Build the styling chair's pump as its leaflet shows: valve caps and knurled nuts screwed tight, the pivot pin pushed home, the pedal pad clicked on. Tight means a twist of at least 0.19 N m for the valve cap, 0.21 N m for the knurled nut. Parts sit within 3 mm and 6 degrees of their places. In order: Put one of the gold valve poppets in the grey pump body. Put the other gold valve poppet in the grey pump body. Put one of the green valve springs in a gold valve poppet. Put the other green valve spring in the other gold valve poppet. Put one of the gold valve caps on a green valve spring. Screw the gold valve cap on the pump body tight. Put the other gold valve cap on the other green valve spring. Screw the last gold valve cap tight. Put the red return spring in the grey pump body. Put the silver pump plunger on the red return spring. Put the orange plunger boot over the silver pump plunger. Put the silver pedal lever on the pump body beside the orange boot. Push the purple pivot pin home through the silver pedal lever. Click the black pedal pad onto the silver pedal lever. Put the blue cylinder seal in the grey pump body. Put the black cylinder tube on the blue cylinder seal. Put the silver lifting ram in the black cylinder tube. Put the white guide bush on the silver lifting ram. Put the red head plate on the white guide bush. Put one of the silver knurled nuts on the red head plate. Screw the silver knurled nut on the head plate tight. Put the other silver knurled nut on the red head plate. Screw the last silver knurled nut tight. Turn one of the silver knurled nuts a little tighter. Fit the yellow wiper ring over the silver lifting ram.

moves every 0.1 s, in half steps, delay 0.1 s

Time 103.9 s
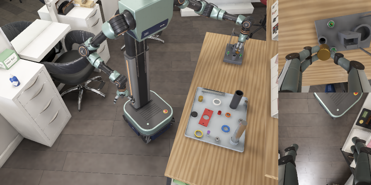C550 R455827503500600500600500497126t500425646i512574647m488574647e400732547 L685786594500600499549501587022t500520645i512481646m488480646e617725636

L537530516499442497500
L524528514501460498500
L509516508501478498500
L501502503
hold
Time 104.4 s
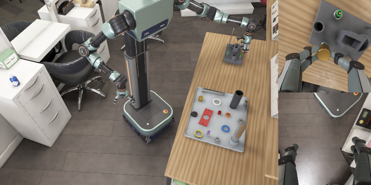C550 R455827503500600500600500497126t500425646i512574647m488574647e400732547 L694793597500600499503501600022t500520645i512481646m488480646e620726626

hold
hold
hold
L497500501
L496504502498500499500
L496508502
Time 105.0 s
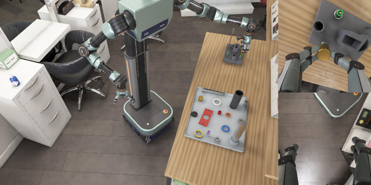C550 R455827503500600500600500497126t500425646i512574647m488574647e400732547 L694793597501600499503501600022t500520645i512481646m488480646e620726626

L496508502
L497508501
L497508501
L498508499
L497508501
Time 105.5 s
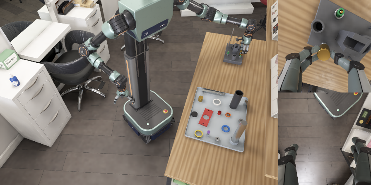C550 R455827503500600500600500497126t500425646i512574647m488574647e400732547 L694796598501600498503502600022t500520645i512481646m488480646e619727626

L497508501
L497508501
L497508501
L499508502
L500508500
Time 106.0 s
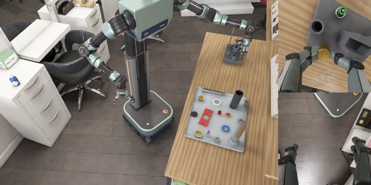C550 R455827503500600500600500497126t500425646i512574647m488574647e400732547 L694799598501600498503502600022t500520645i512481646m488480646e619727624

L498508499
L497508501
L497508501
L497506501
L497496501
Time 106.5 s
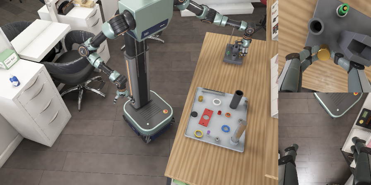C550 R455827503500600500600500497126t500425646i512574647m488574647e400732547 L694802598501600498503502600022t500520645i512481646m488480646e619728623

hold
hold
hold
hold
hold
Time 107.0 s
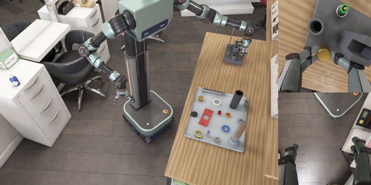C550 R455827503500600500600500497126t500425646i512574647m488574647e400732547 L694802598501600498503502600022t500520645i512481646m488480646e619728623

L500498500500546500500
L500498500500594500500t500487496i500510497
L500498500500610500500
L500498500500612500500t500488496i500509497m500511496
L498498499500612500500
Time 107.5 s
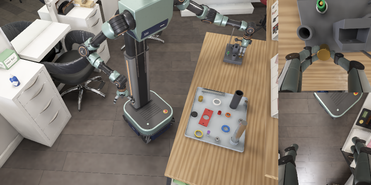C550 R455827503500600500600500497126t500425646i512574647m488574647e400732547 L694802598500600498554502584022t500520645i512481646m488480646e620727621

L498498499500614500500
L498498499500612500500t500488496
L498498499500614500500t500489496
L498498499500586500500t500495499i500504499m500505499
L497498501500540500500t500501500i500499500m500499500
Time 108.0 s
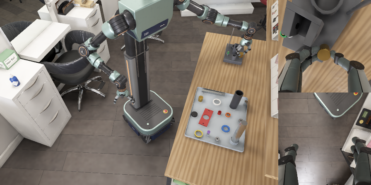C550 R455827503500600500600500497126t500425646i512574647m488574647e400732547 L694802597498600499600502495022t500520645i512481646m488481646e621727619

L497498501500482500500t500502500i500498500m500498500
L499498502503426499500t500503500i500497500m500497500
L498498503503396499500t500503500i500496500m500496500
L496498502501388498500
L498496503501386498500t500502500
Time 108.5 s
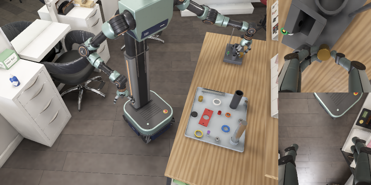C550 R455827503500600500600500497126t500425646i512574647m488574647e400732547 L694802597498600500597502523029t500524645i512478646m488477647e621727619

L498496503501388498500
L496496502501386498500t500495500i500504500m500505500
L496498500500386500500t500495500m500505500
L497498501500400500500t500495500i500504500m500505500
L497498501500442500500t500495500i500504500m500505500
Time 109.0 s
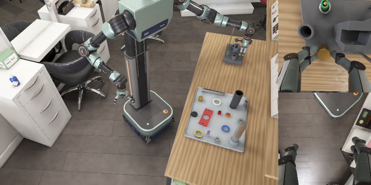C550 R455827503500600500600500497126t500425646i512574647m488574647e400732547 L694802598500600500529500596026t500522645i512478646m488478647e620727621

L497496501500496500500t500497499i500502500m500503499
L499498502500554500500t500492497i500505498m500506498
L500498500500594500500t500487495i500509497m500509497
L498498499500610500500i500510497m500510497
L498496499500612500500t500487496i500510497m500510497
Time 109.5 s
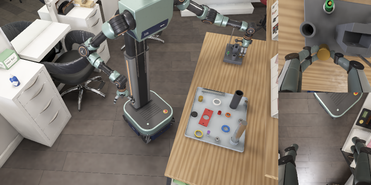C550 R455827503500600500600500497126t500425646i512574647m488574647e400732547 L694802598499600500540500591023t500520645i512479646m488480646e620727620

L498496499500612500500
L498496499500616500500
L497496501500614500500t500488495
L497498501500610500500t500489496i500508497m500508497
L497498501500574500500t500496498i500503499m500504499
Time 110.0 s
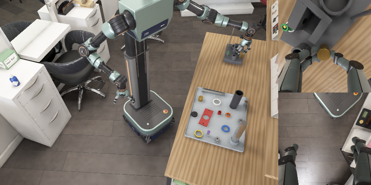C550 R455827503500600500600500497126t500425646i512574647m488574647e400732547 L695802597499600500599501511022t500519645i512480646m488480646e620727619

Lt500501500i500499500m500499500
L498496503501468498500t500502500i500498500m500498500
L498496503499418497500t500503500i500497500m500497500
L498498503498394499500t500503500i500496500m500496500
L499498502500390500500t500503500
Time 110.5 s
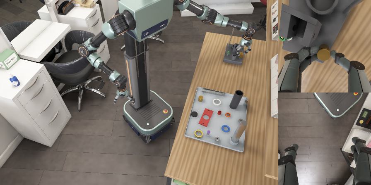C550 R455827503500600500600500497126t500425646i512574647m488574647e400732547 L695802597500600500600500508027t500522646i512478646m488478647e620727620

L497498501500386500500t500503500i500499500
L496498500500388500500
L496496502500388500500t500495500i500504500m500505500
L496496502498388499500t500495500
L496498502498408499500t500495500i500504500m500505500
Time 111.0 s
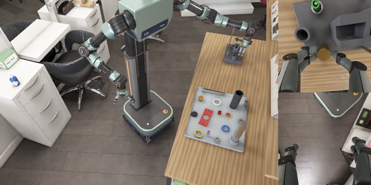C550 R455827503500600500600500497126t500425646i512574647m488574647e400732547 L694802598500600500545500589032t500525646i512476646m488476647e620727620

L497498501500452500500t500495500i500504500m500505500
Lt500498499i500501500m500503499
L497498501500498500500t500493498i500505499m500506498
Lt500488495i500508497m500509496
Lt500487495i500509497m500510497
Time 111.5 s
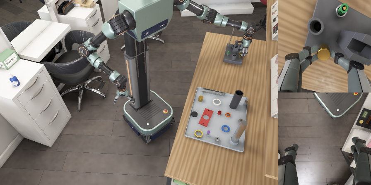C550 R455827503500600500600500497126t500425646i512574647m488574647e400732547 L694802598500600500504500600024t500521646i512479647m488479647e620728621

Lt500486495i500510497m500511497
hold
L496496500
hold
hold
L497496501500546500500
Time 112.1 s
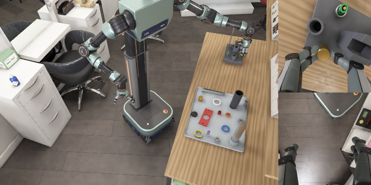C550 R455827503500600500600500497126t500425646i512574647m488574647e400732547 L694802598500600500504500600022t500520645i512480646m488480647e619728621

L498496499500592500500
L498496499500612500500
L498496499500612500500
L498496499500614500500
L497496498500614500500
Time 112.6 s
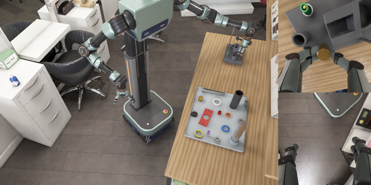C550 R455827503500600500600500497126t500425646i512574647m488574647e400732547 L694802598499600500578501563022t500520645i512480646m488480647e620727620

L497496498501612498500
L496496500501612498500t500488496i500508498m500510497
L496496500500584500500t500494498i500504499m500505499
L497496501500538500500t500500499i500499500m500499500
L497496501500480500500t500501500i500498500m500498500
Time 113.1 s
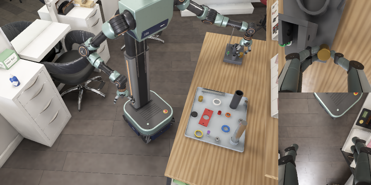C550 R455827503500600500600500497126t500425646i512574647m488574647e400732547 L694802597499600500598501480023t500521646i512480646m488480647e620727620

L496498502500426500500t500502500i500497500m500497500
L498498503500396500500t500503500i500496500m500496500
L497498505500386500500t500503500
L498496503500388500500i500499500
L496496502500390500500t500502500i500499500
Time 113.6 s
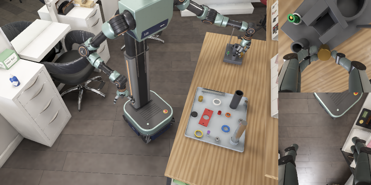C550 R455827503500600500600500497126t500425646i512574647m488574647e400732547 L694802598499600500585501553032t500525646i512476646m488476647e620727620

L497496501501388498500t500495500i500505500m500506500
L497498501501386498500
L497498501498400499500
L496498500498442499500t500495500i500505500
L497498501500492500500t500497499i500501500m500503499
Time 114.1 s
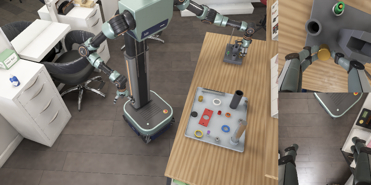C550 R455827503500600500600500497126t500425646i512574647m488574647e400732547 L694802598500600500506500600025t500522646i512479647m488479647e619728621

L497498501500552500500t500492497i500504498m500507497
L497498501500594500500t500488495i500508497m500511496
L500498500500610500500t500486495i500510497m500511497
L500496500500614500500t500490496i500506498m500508497
L498496499500614500500i500507498m500509497
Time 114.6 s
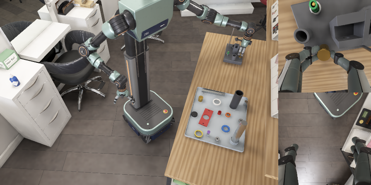C550 R455827503500600500600500497126t500425646i512574647m488574647e400732547 L694802598500600500566501576022t500520645i512481646m488480647e620728621

L498496499500612500500t500488496i500508498m500510497
L498496499500612500500t500487495i500508497
L498496499501612498500t500489496i500507498m500509497
L497496498501576498500t500496499i500503499m500504499
Lt500501500i500499500m500499500
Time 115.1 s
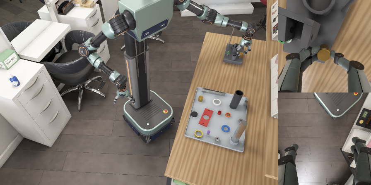C550 R455827503500600500600500497126t500425646i512574647m488574647e400732547 L694802597500600500599500485022t500520645i512481646m488481647e620727620

L497496501500470500500t500502500i500498500m500498500
L497496501500418500500t500503500i500497500m500497500
L498498503500392500500t500504500i500496500m500496500
L498498503500388500500
L498496503500388500500
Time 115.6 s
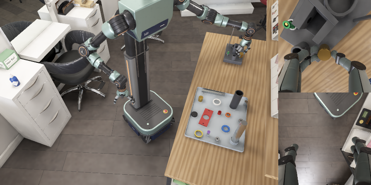C550 R455827503500600500600500497126t500425646i512574647m488574647e400732547 L694802598499600500593500537030t500525646i512477646m488477647e620727620

L496496502500386500500
L496498502500386500500t500495500i500504500m500505500
L495498501500386500500
L497498501500408500500t500495500i500504500m500505500
L497498501500452500500t500495500i500504500m500506500
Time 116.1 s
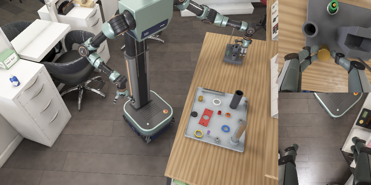C550 R455827503500600500600500497126t500425646i512574647m488574647e400732547 L694802598499600500515500599026t500522646i512479646m488479647e620728621

Lt500499499i500499500m500501499
Lt500494498i500503499m500504498
Lt500489496i500507498m500508497
L497498501499520497500t500486495i500510497m500511496
L498496499499564497500
